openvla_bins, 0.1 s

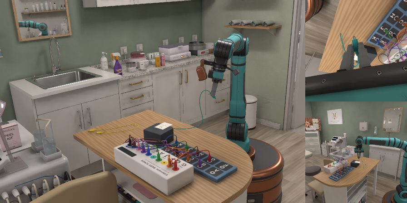R 302 -41 1558, -16 92 35, -17 33 -93, 12. Base. Camera 740, -6 -95 -32

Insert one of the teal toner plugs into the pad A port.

137 126 111 127 113 135 0 128 128 128
